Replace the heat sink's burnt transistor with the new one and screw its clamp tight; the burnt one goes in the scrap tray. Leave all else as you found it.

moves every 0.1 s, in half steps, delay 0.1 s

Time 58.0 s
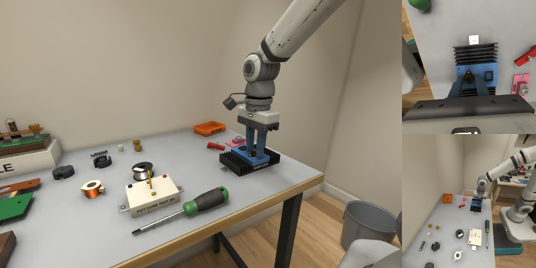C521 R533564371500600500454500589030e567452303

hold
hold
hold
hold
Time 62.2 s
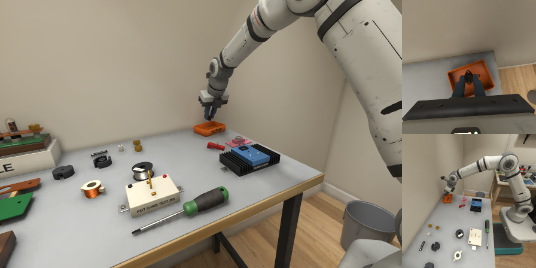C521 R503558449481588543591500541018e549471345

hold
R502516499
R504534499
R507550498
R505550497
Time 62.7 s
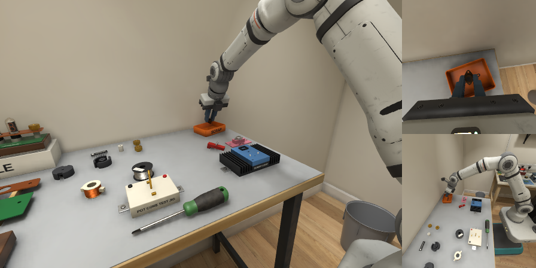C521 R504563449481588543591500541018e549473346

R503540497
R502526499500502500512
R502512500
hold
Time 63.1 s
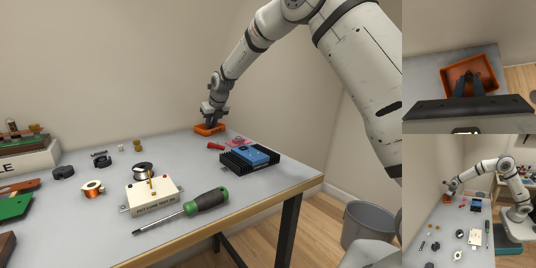C521 R504570448481588543592500540025e548474348

hold
hold
hold
R500480500
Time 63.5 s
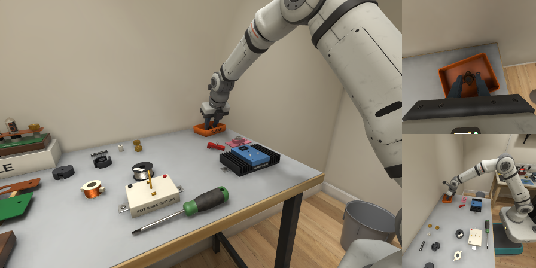C521 R504570448481588543592500540030e548474348

R500456498
R501434496500496498500
R504428493501490496500
R508446485500480494500
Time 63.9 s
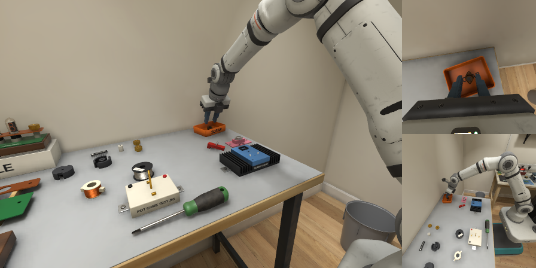C521 R505559448481589542590499543030e550471344

R514468479496472491500
R517490473495466488500
R519496474495464488500
R522500471497462489500
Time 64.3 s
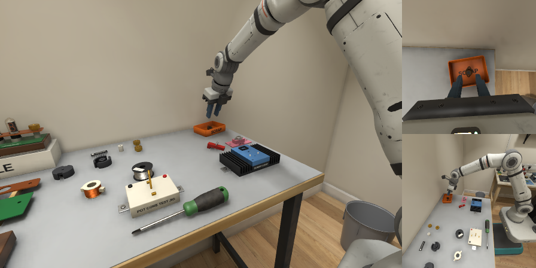C521 R507555444479591537581495559030e552469342

R522502471497462489500
R520502470495462486500
R520500470495462486500
R522502471495460486500
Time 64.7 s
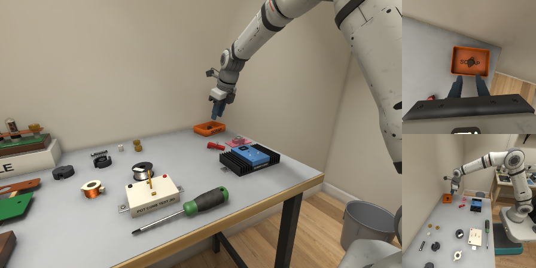C521 R512555437478594527559491580030e555467340

R522502471495462488500
R521500472495462488500
R520500472495462486500
R522500471497462487500
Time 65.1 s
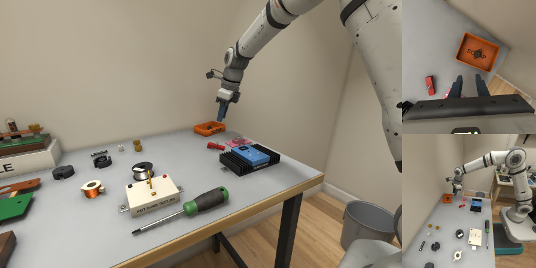C521 R516555432480596519538490592030e556466339

R522500471497462487500
R522500471495462488500
R522500471495462486500
R523502473495462486500
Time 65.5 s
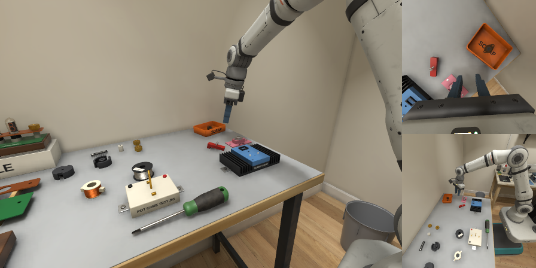C521 R520556426484598512512490599030e557464337

R524500471495462486500
R524500471495462488500
R522500471497462489500
R523500473497462487500
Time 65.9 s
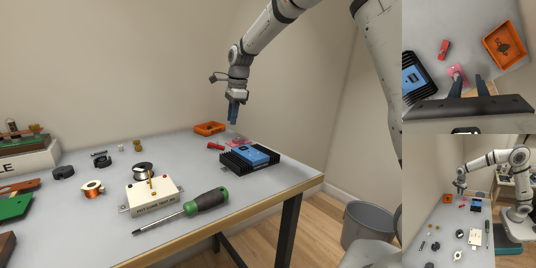C521 R525556420491599505481494598030e558463335

R523502475495462486500
R521510474495466488500
R518520478496470491500
R512530486498482493500
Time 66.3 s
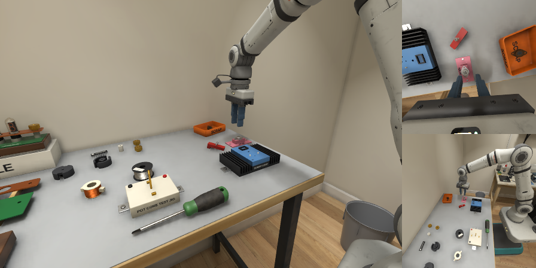C521 R529557415498600501460498592030e558462333

R505536495499490496500
R500526498
R500510498
hold
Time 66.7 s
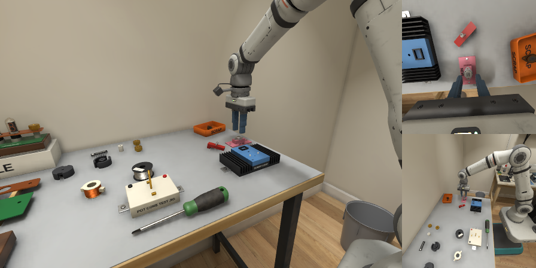C521 R530562414500600500454500589030e558463335

hold
hold
R500514498
R500526498
R500532498
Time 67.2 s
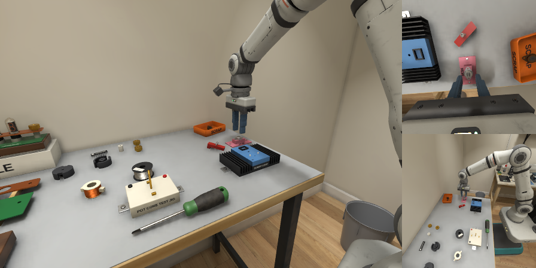C521 R530564414500600500454500589030e557464335

R500524500
R500514500
hold
hold
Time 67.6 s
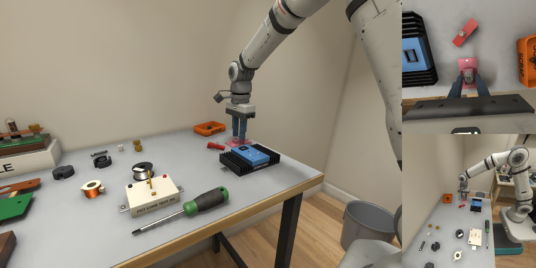C521 R530568414500600500454500589030e557464337

R500498500500500500470
hold
hold
hold
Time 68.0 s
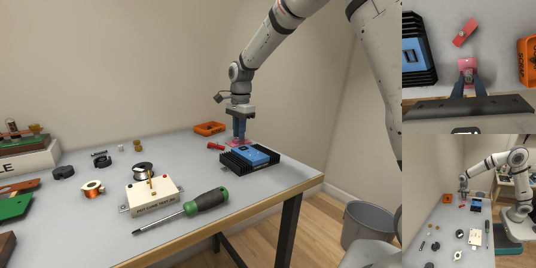C521 R530568414500600500454500589019e557464337

hold
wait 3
R500488498
R500474498
R500456500
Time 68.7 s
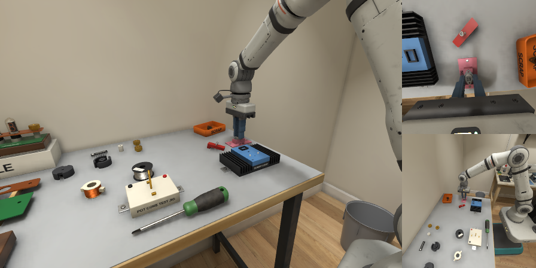C521 R530566413500600500454500589018e557464336

R500448498
R501450482
R504460462
R504478435
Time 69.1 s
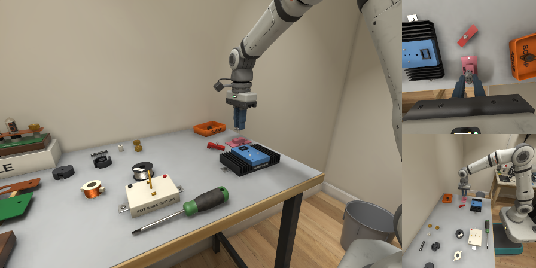C521 R530557410500600500454500589018e559460330

R508492413
R509500399
R510498395
R508500395
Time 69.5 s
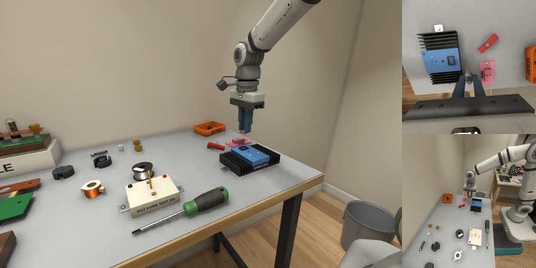C521 R532556391500600501454500589018e563454315

R509500399
R508506413
R507514434
R504524462
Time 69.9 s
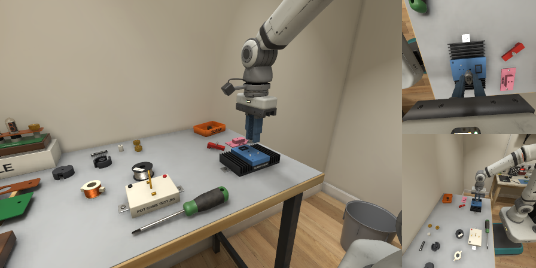C521 R533557374500600501454500589018e568451301

R502526484
R501520496
hold
R500500500
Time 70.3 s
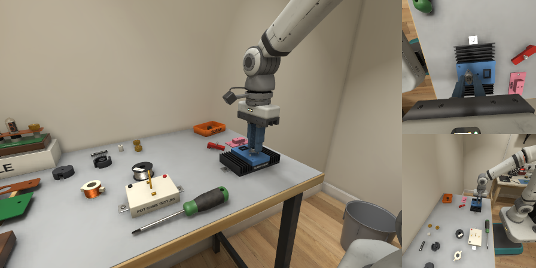C521 R533561371500600500454500589018e568451302

hold
hold
hold
R500502500
R500506500
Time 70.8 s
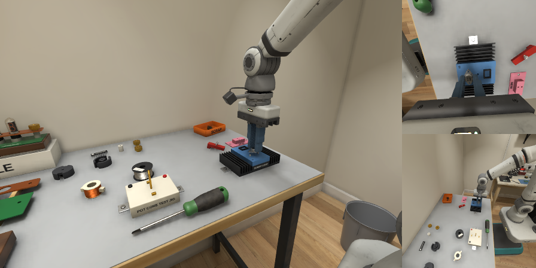C521 R533561372500600500454500589018e568451302

R500508500
R500508500
hold
hold
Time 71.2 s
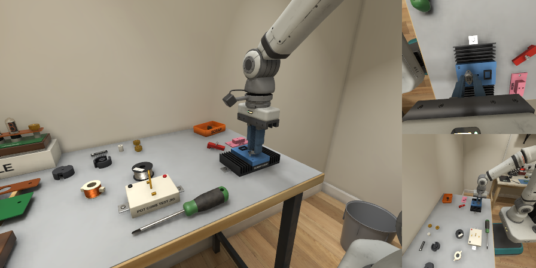C521 R533563372500600500454500589018e567451303

hold
R500504500
R500508500
R500512500
R500510500
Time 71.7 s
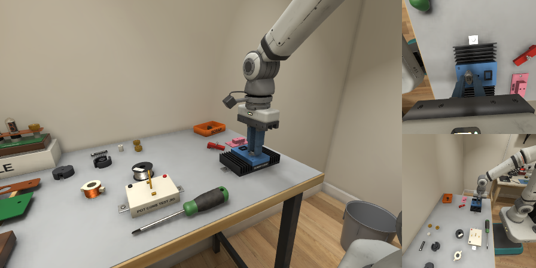C521 R533564372500600500454500589018e567452303

R500508500
R500504500
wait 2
R500504500502500500514
hold
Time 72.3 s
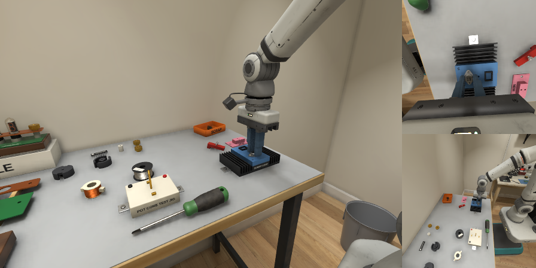C521 R533564372500600500454500589018e567452303

hold
hold
hold
hold
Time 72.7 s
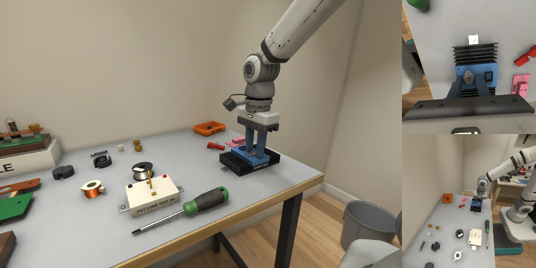C521 R533565372500600501454499589032e567452303

R500490500
R500472500
R497458503499504504500
R491458510498510508500
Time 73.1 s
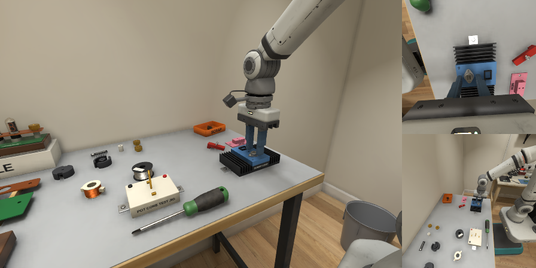C521 R533560372499600501454499589032e568451301

R482470520499518512500
R474486530498524516500
R470496536499528520500
R470500538498532522500
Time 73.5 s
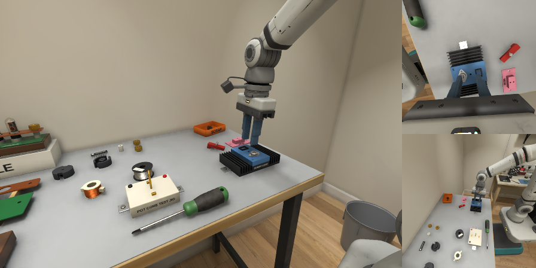C521 R529557377489599501469496595032e568451303

R468498537500532523500
R468500537498532522500
R467500539498530522500
R469500540498530522500
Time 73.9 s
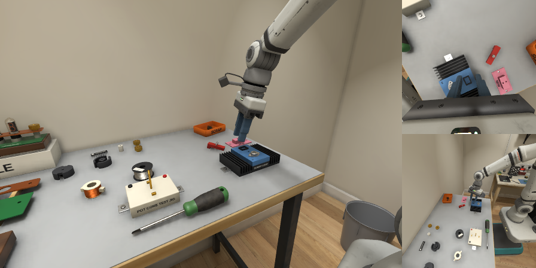C521 R523557384476597503489494599032e567452306

R470500538500532523500
R470500538500532525500
R470498538500532525500
R469498540498530522500
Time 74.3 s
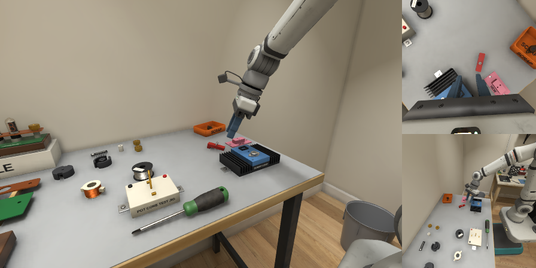C521 R517557391462592510511494599032e566453311

R469498540498530522500
R472500538499530520500
R478510531499526518500
R484526523501518513500
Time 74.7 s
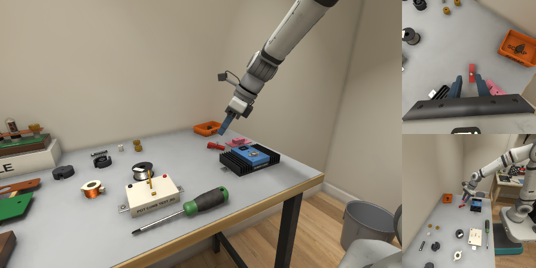C521 R510557400451585519534499594032e565455316

R491540512500510508500
R495542505
R500532500
R500516500
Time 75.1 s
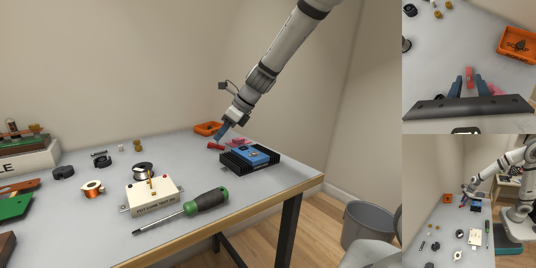C521 R509565402449583521539500592032e563456321

hold
hold
hold
R498514501
R493528504
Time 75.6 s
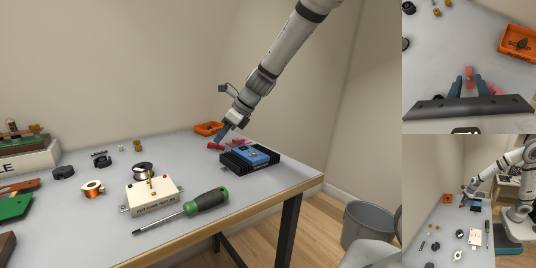C521 R509565402449583521538500592032e562457322

R490538506
R491534504
R494522500
hold
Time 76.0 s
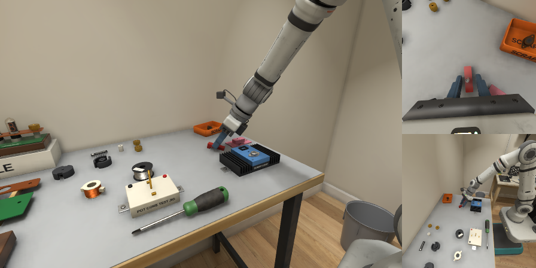C521 R508572402449583521538500592032e560459327

hold
R500498500500500500468
hold
R500500500
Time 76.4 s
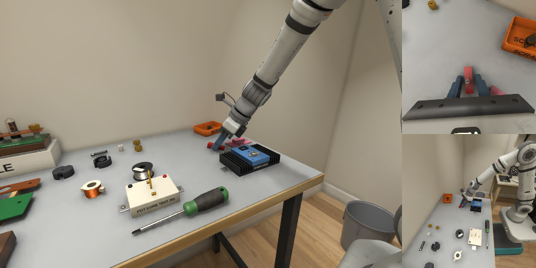C521 R507572403449584521538500592026e560459327

hold
hold
hold
hold
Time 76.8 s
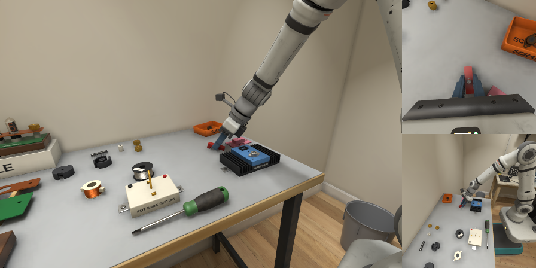C521 R507572403449583521538500592017e560459327

hold
R500482500
R500462500
R502436499
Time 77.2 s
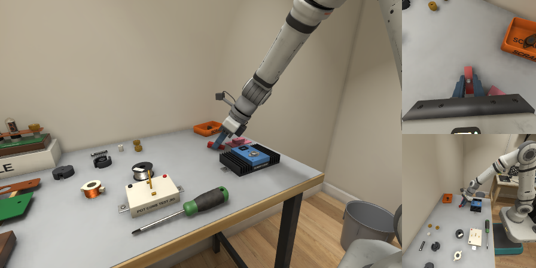C521 R507571403449584521538500592017e560459326

R503426497500502500500
R511432488499508498500
R520450476497518497500
R531472467497528497500
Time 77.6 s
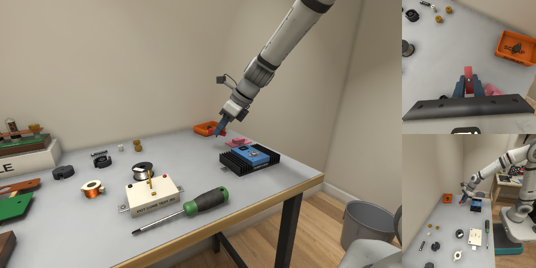C521 R509558401451584522542500591017e563455318

R538490458495534495500
R542500455493536494500
R542502455494536492500
R543502453494536492500
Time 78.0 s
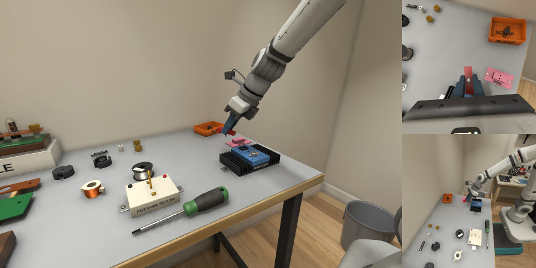C521 R516555393460586530562502579017e568452305

R543502453494536492500
R543502453493538494500
R542502455493536494500
R538504456493534494500
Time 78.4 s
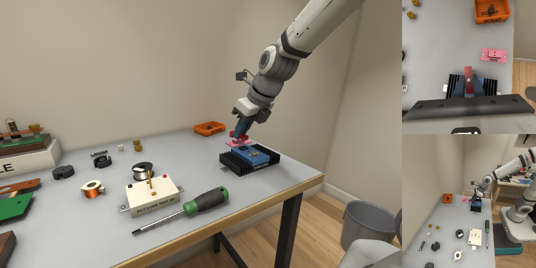C521 R526556382474590536581501558017e573450292

R534510463493528494500
R522520477495520497500
R511528488
R503520497
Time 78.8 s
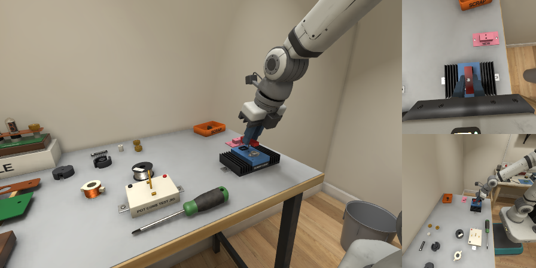C521 R530559377481591536589500546017e574450289

hold
R500500500
hold
hold
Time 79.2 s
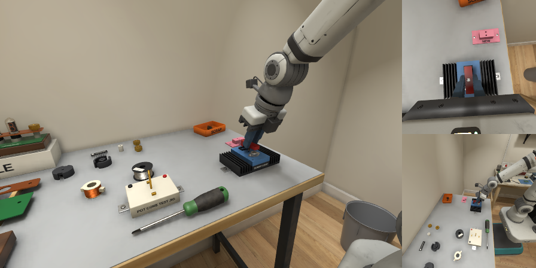C521 R531560377481591536589500546017e574450289

hold
R500502502502500500500
R498502501501500502500
R498502501
hold
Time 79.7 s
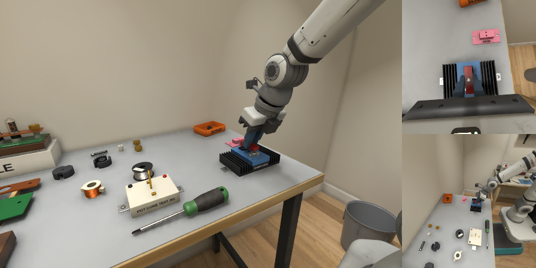C521 R530561377480591536589501546017e574450289

hold
hold
R500502500
R500504500
R500504500500502498500
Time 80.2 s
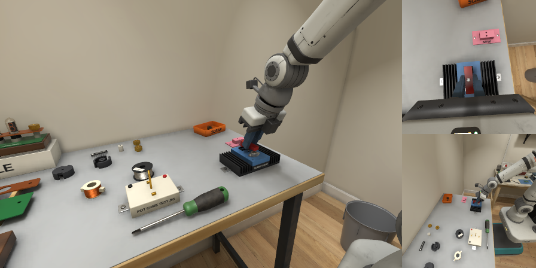C521 R530561377480591536589501546017e574450290

R500504500
hold
hold
hold
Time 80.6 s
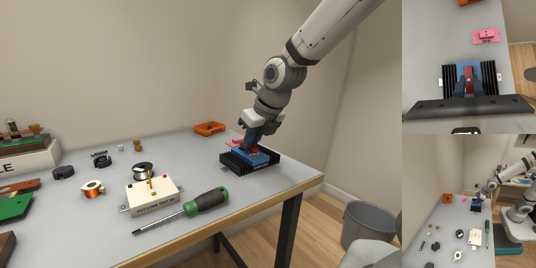C521 R530562377481591537589500545017e573450290

R500498498
hold
R500500498
hold
R500504500
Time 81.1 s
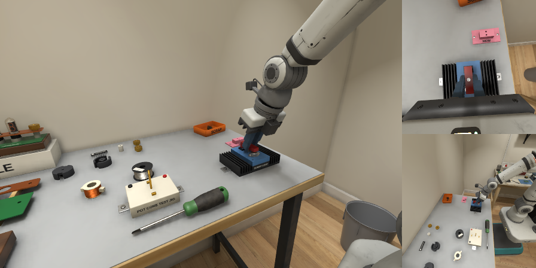C521 R530562377481591537589500546017e574450290

R500506500
hold
hold
hold
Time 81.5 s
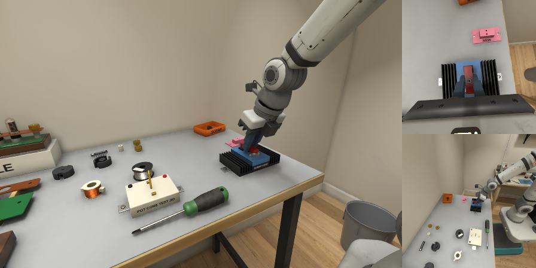C521 R530563377481591537589500546017e573450291

R500496500
R500492500502500500500
R500490500
R500490500
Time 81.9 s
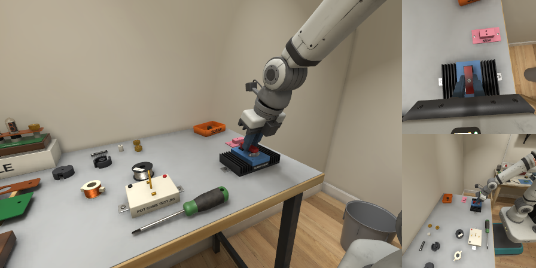C521 R530562377481591537589500546017e574450290

hold
hold
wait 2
R500500502
hold
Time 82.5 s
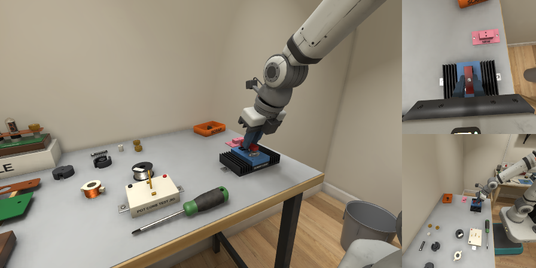C521 R530561377481591538589500546017e574450289

hold
hold
R498500500
R498502500
R500504500
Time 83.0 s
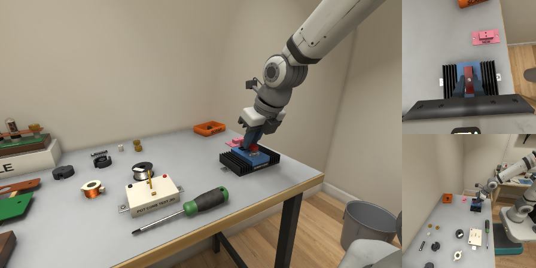C521 R530561377481591538589500546017e574450290

R500504500
hold
hold
hold
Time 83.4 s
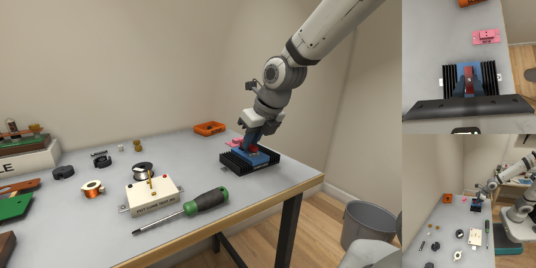C521 R530562377481591537589500546017e574450290

R500500498
hold
hold
R500500500
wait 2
R502500500
hold
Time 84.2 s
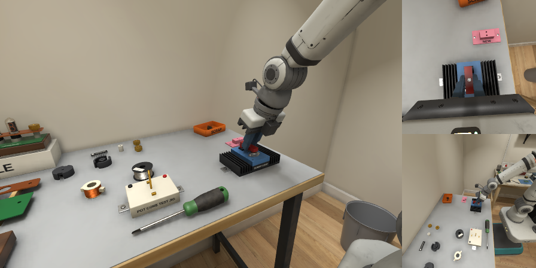C521 R530562377481591538589500546017e574450290

hold
hold
R500502500
R500506500
hold
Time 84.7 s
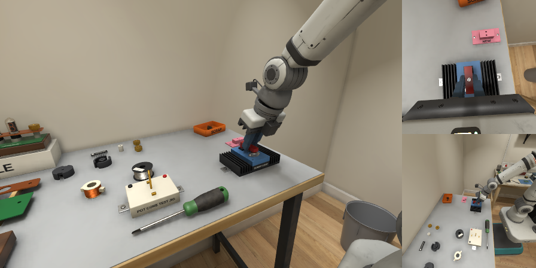C521 R530562377481591537589500546017e574450290

hold
hold
R500502500
R500504500500500500510
R500502500500500500508
